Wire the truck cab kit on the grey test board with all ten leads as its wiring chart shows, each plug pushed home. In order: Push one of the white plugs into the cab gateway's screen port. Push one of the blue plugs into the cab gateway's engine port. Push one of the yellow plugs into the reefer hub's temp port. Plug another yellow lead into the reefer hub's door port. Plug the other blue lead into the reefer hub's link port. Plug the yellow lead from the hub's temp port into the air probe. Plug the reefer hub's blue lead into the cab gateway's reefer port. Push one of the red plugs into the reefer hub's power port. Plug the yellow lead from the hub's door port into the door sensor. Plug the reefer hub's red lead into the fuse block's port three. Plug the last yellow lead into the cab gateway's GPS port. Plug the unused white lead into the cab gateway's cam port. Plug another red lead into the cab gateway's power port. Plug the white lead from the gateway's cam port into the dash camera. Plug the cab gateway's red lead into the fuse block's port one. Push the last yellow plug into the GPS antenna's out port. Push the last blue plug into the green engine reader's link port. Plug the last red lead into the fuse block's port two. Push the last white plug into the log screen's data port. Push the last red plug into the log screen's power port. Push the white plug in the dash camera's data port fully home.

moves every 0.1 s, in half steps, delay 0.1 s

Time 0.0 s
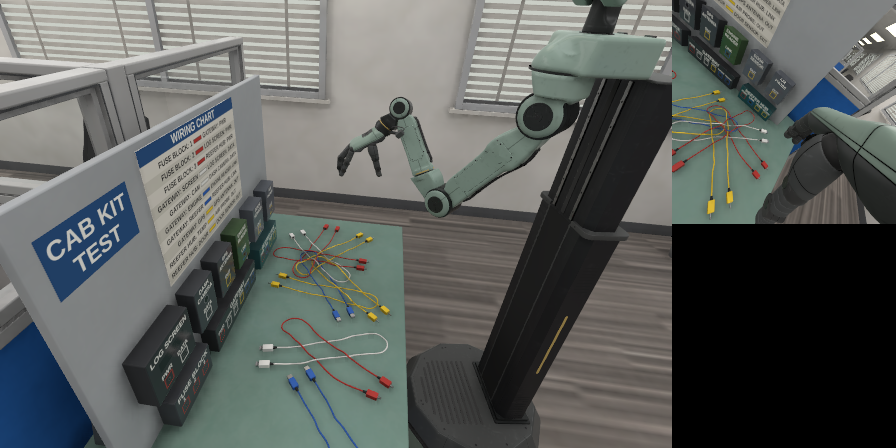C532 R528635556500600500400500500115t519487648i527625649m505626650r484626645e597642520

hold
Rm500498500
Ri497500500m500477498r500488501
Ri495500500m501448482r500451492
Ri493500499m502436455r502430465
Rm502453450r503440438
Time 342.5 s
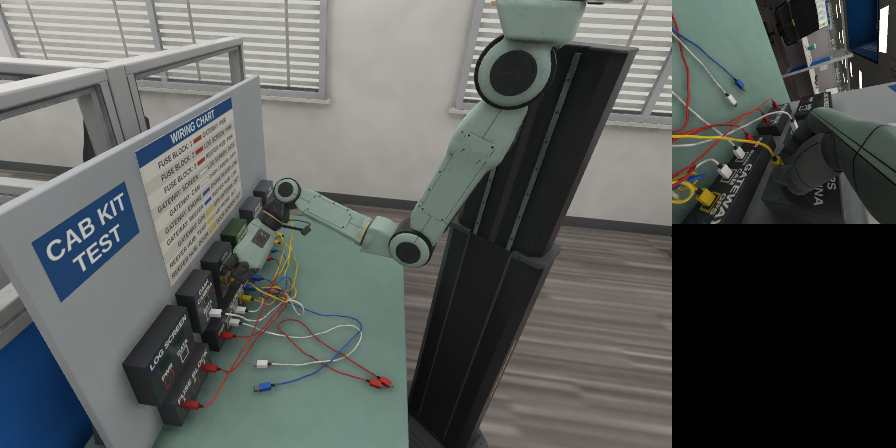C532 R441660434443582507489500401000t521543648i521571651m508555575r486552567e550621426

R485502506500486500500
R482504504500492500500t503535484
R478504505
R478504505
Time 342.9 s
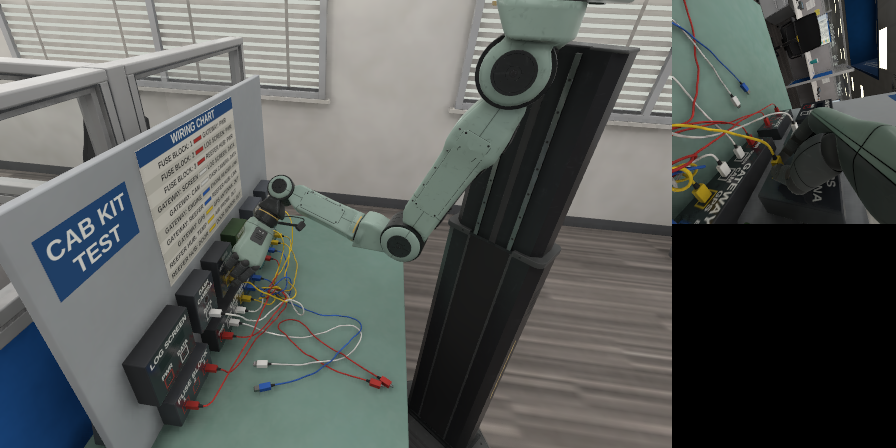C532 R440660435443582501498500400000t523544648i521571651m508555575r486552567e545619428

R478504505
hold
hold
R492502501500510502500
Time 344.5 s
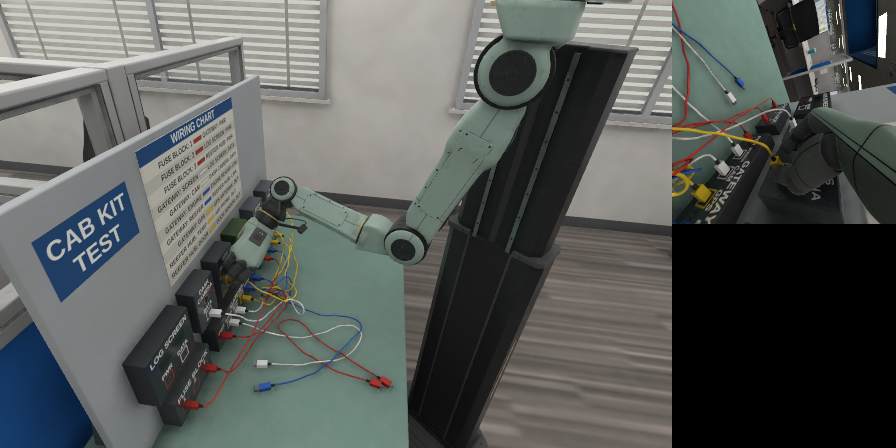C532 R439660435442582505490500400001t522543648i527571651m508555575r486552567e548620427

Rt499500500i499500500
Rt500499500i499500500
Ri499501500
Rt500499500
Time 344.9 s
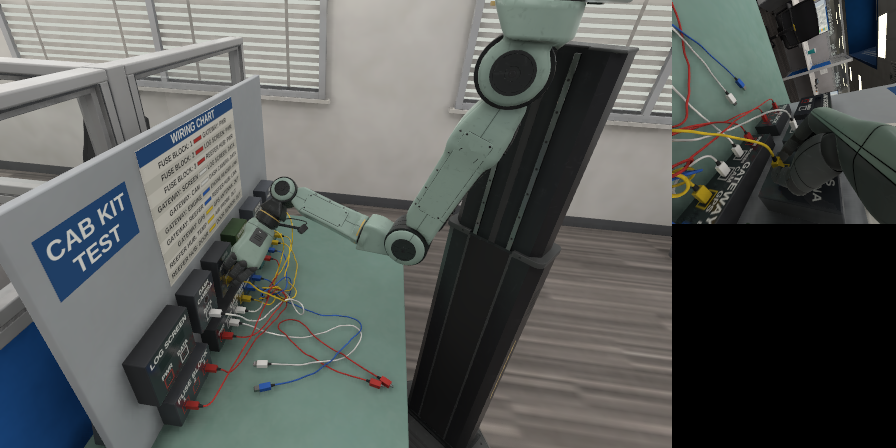C532 R440660434443582505491500400004t521541648i521573651m508555575r486552567e549620426

Rt500497500i499502499
Rt500493500i499507499m500498503r501498503
Rt499492500i499508498m500500505r501499506
Rt499495500i499505499m500497507r501499506
Ri500501500m500499508r500499507
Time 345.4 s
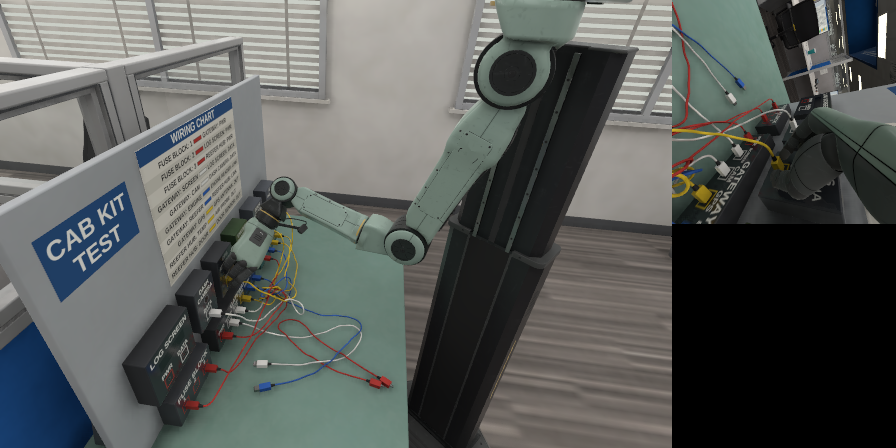C532 R440660434443582505491500400012t520535648i520579650m508553578r486551570e548620426

Rm499501505r500499506
R502498500m499501505r500498505
R508484499i500499500r500499504
R518468496m500500503r500499502
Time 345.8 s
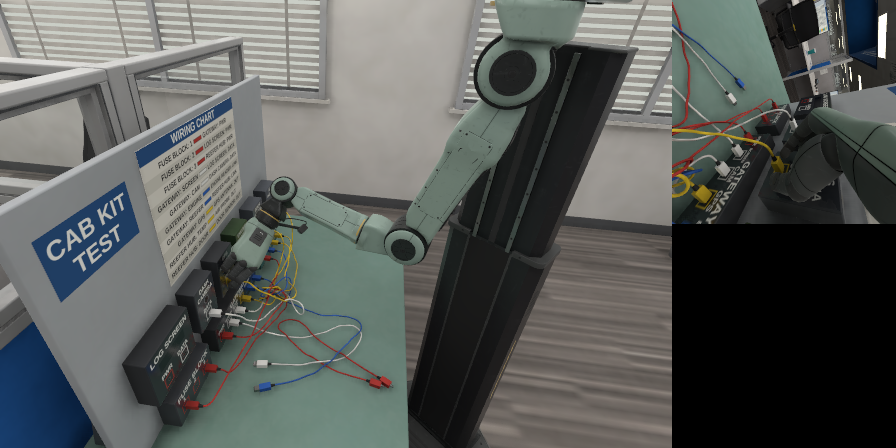C532 R440660434443582505491500400015t520533648i520581650m508553585r486550577e549620426

R531456494m500500502
R542452495m500500502
R542458495
R534466496
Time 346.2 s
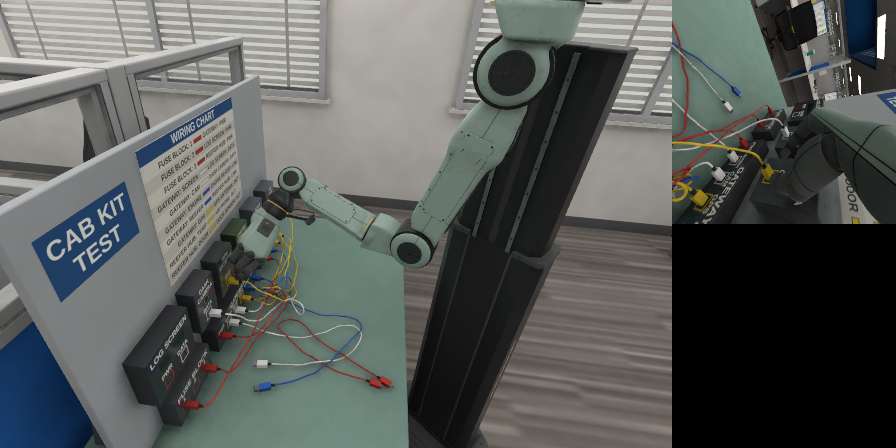C532 R446651433443582505491500400015t520533648i520581650m508552589r487549580e553622425

R518482498
hold
hold
hold
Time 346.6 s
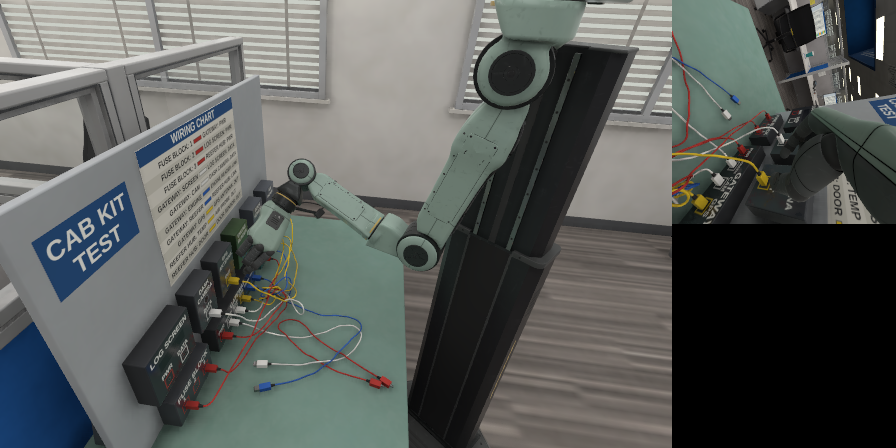C532 R451646433443582505491500400015t520533648i520580650m508552589r487549580e556623424

hold
hold
R543500492t500499500
R583502483
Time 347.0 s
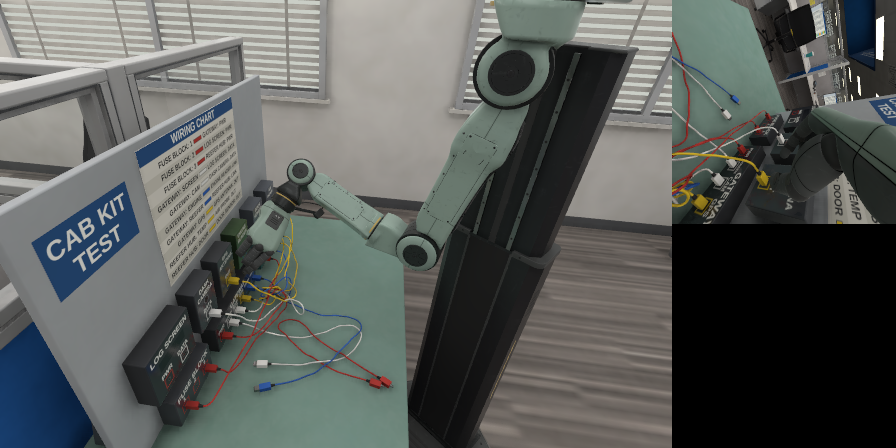C532 R451647433443582505491500400015t520533648i520580650m508552589r487549580e555622424

R584516465500494500500
R568532447500488500500
R544546432500486498500
R523552427500484498500
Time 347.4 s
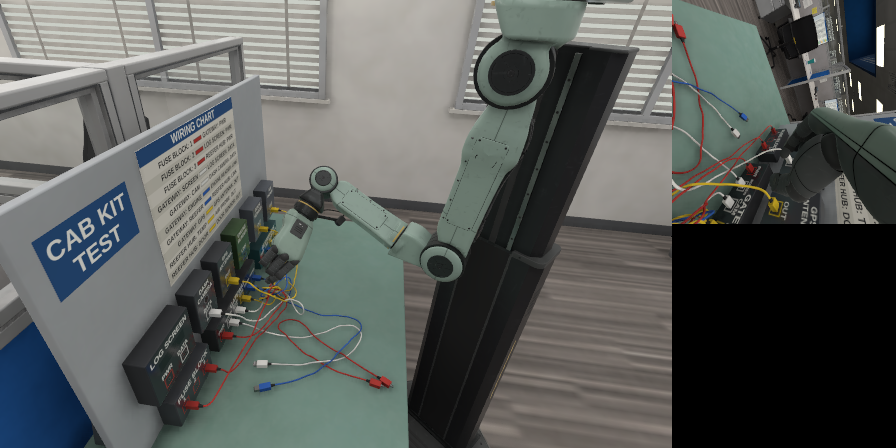C532 R466649427442582503494500400015t520532648i520580650m508552589r487549580e570625417

R507556425500482498500
R498558424500480500500
R492556422498480500500
R486554423498480500500
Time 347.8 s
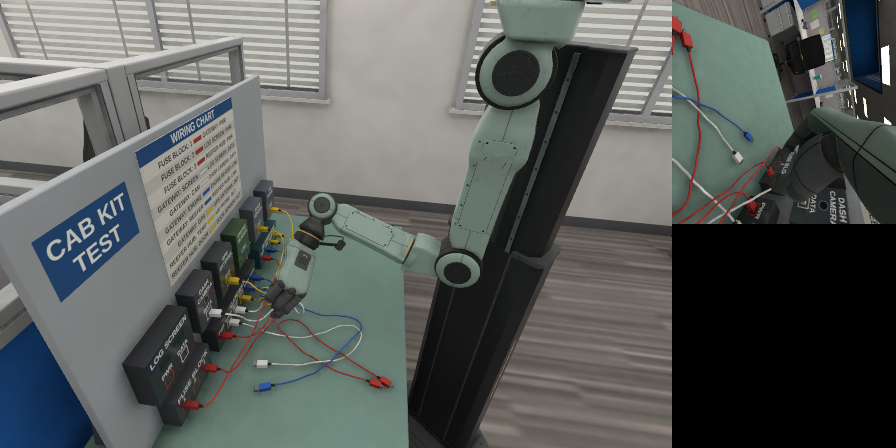C532 R470662408443582496508500400015t520532648i520580650m508552589r487549580e576625414

R485554427500482500500
R487554429498482500500
R492550438498484502500
R494546452498488502500
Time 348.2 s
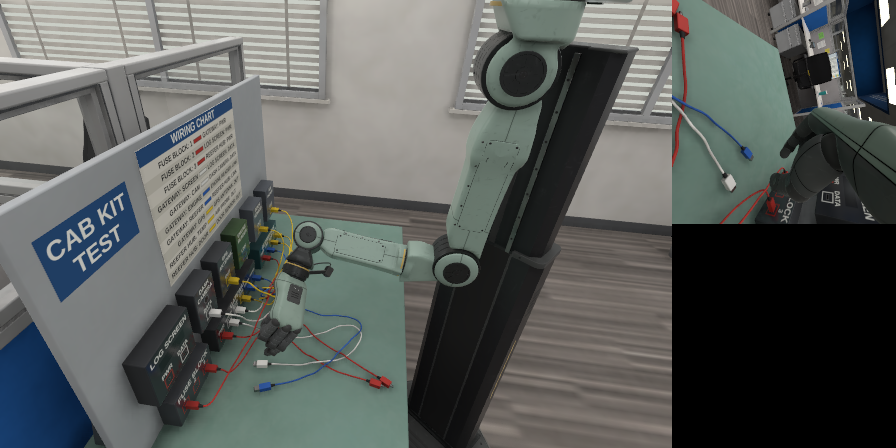C532 R467675391445582488522500403015t520532648i520580650m508552589r487549580e573625414

R496544472
R499540490500498500500
R500524498
hold
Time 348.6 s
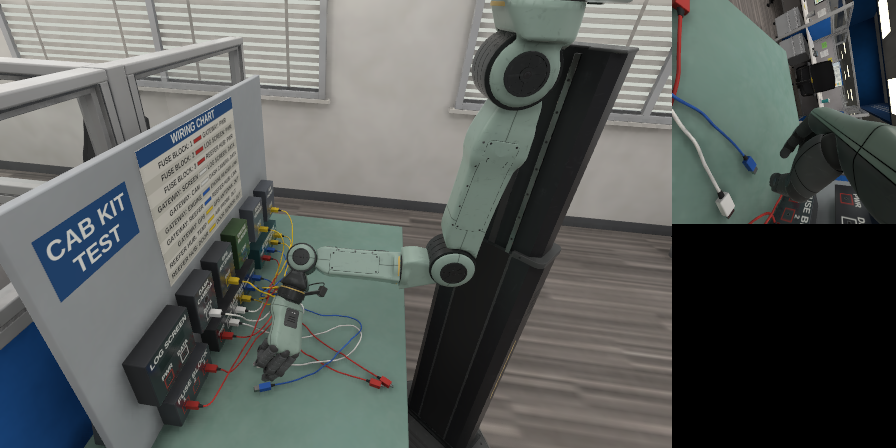C532 R466685384445582484528500404015t520532648i520580650m508552589r487549580e570625414

R500500500
hold
hold
R500530500
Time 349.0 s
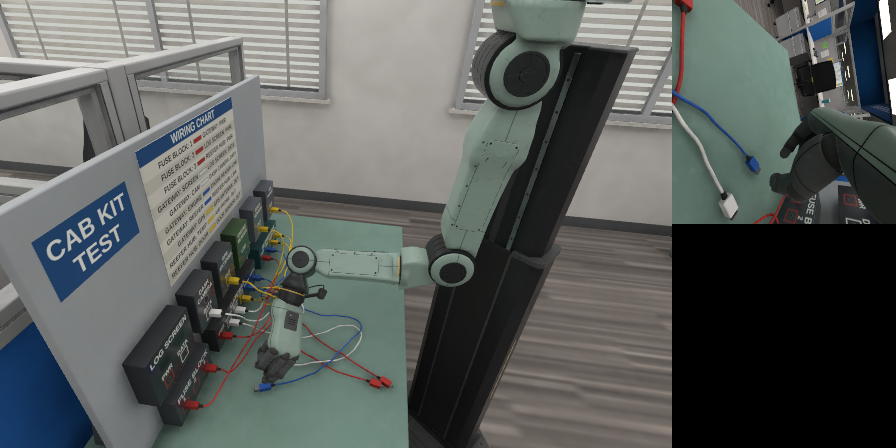C532 R466686384445582484528500404015t520532648i520580650m508552589r487549580e570625414

R500558500500502500500
R500558498
R500544498
R502532500
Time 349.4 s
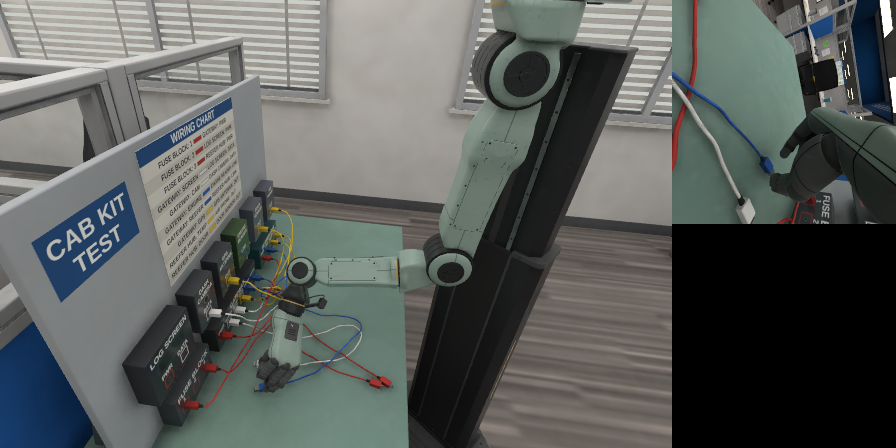C532 R466695384445582485527500404015t520532648i520580650m508552589r487549580e568625414

R502524502
R500512502
R500504500
Ri500500501
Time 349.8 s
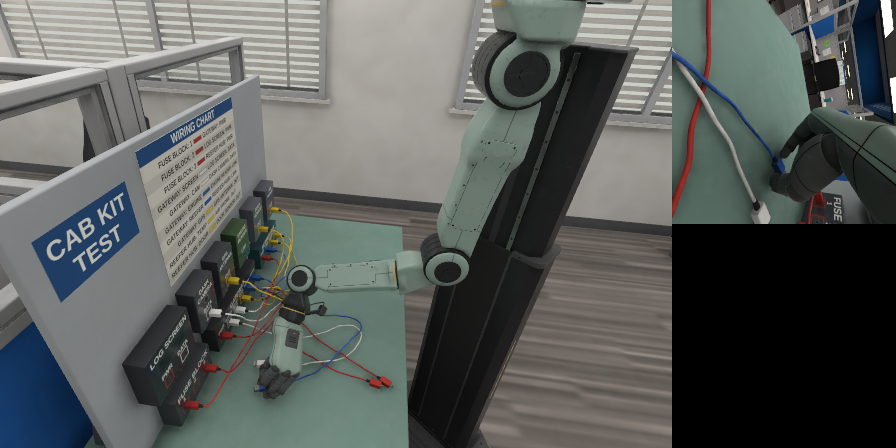C532 R466700384445582485527500404016t520532648i520581650m508552589r487549580e567625414

R500504500i500501500
Ri500501500
hold
Ri500498500
Rt500504500i501495500
hold
Ri501494500
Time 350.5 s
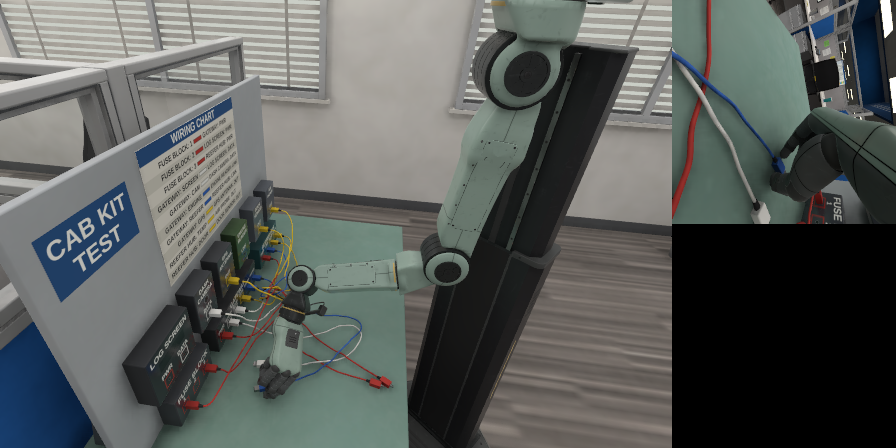C532 R466700384445582484527500404015t520532648i520580650m508553589r487549580e567625414

Rt500503501i501494500
Ri501493500
Rt500503500i501492499
Rt500505500i502490499
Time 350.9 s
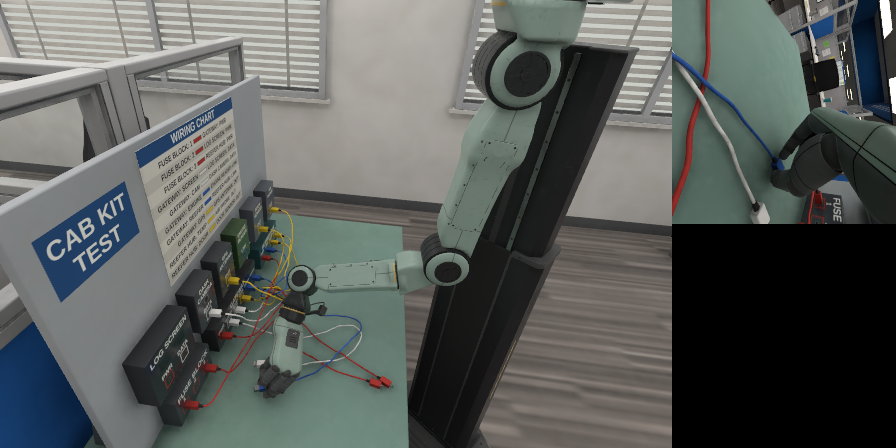C532 R466700384445582484527500404009t520537649i520578651m508553589r487549580e567625414

Rt500506500i502490499
Ri501491499
Rt500501500i501494499
Rt501514495i503481494m500500499r500500499
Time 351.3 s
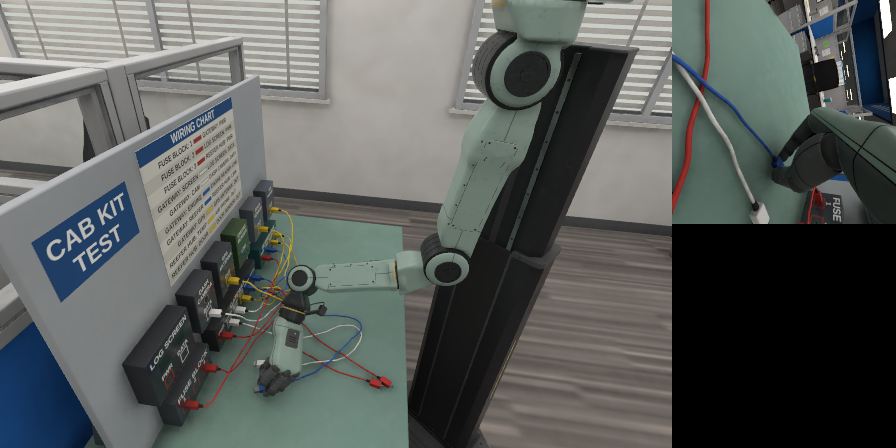C532 R466700384445582484527500404003t520541649i521573652m508553589r487549580e567625414

Rt503528488i506468486m500500496r500500496
Rt504537482i508459479
Rm500500496r500500496
Ri508459479m500500496r500500497
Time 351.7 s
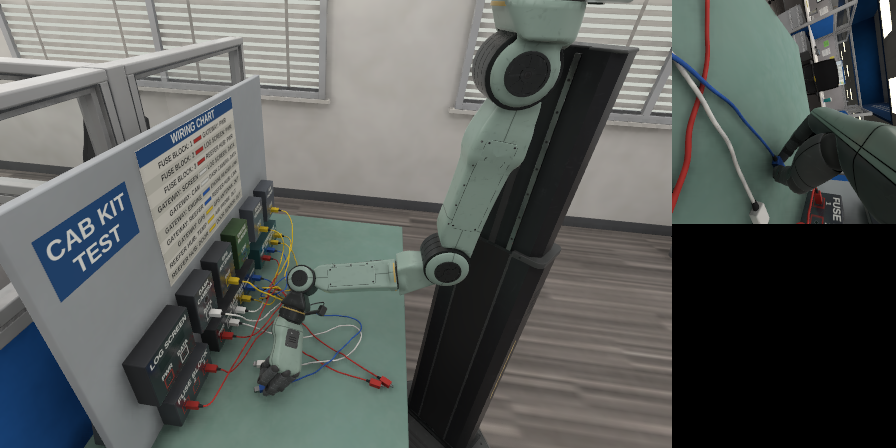C532 R466700384445582484527500404000t519544648i521572651m508553586r487549576e567625414

Rt505535484r500500497
Rm500500496r500501497
hold
R500504502m500500496r500501497
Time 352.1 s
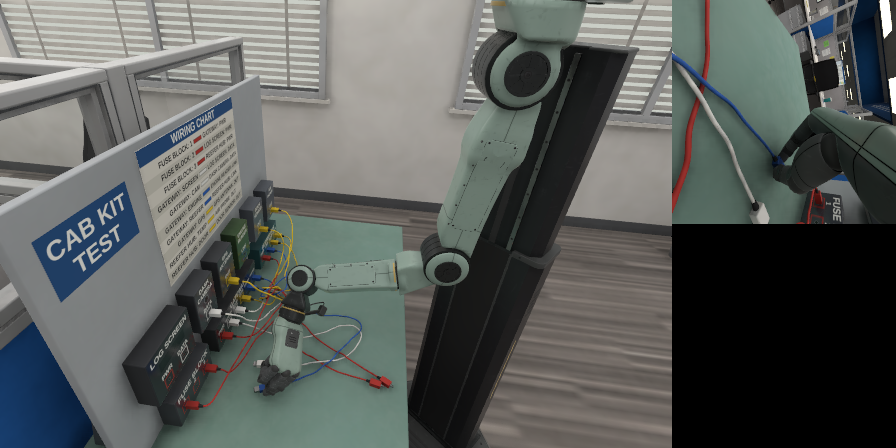C532 R466700384444582484527500404000t519544648i521572651m508553581r487549572e567625414

R500486502
R500464502m500500497r500501497
R501438508500502500500t505533485i507462481m500501497
R506422515500504500500t504527489i505467485r500501498
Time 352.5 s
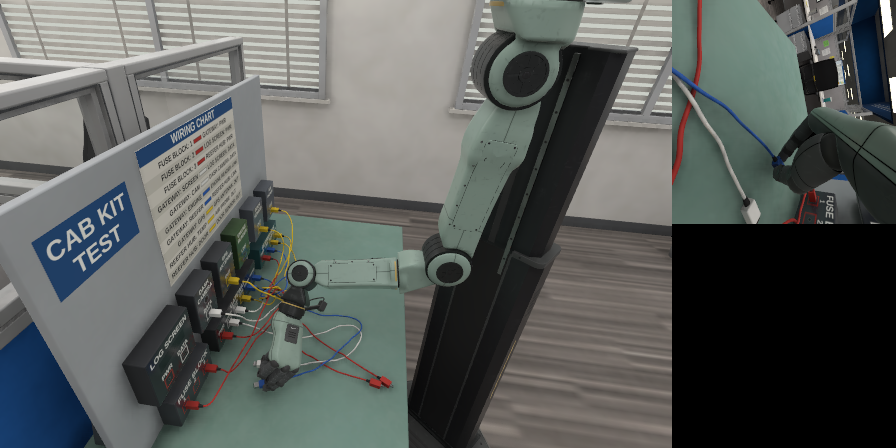C532 R466695384445582485527500404000t519544648i522571651m508553578r486550569e568625414

R509412525500506500500t505530487i506464483r500501498
R511410537498508500500t506534485i507461480r500501499
R507414554498510500500t506536483i506459478
R504422566500512500500i507459479
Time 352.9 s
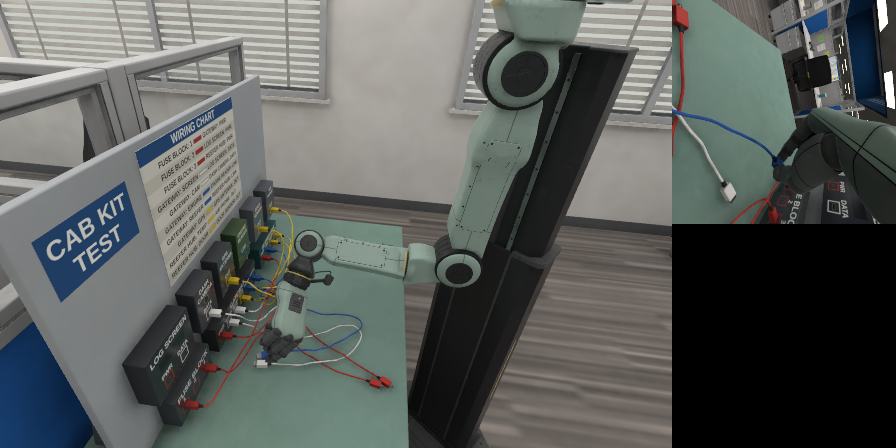C532 R468675391444582487522499402000t519544648i522571651m508554576r486552567e574625414

R498436579502512500500
R497452589500512500500
R498468597500514500500
R503482600502516498500
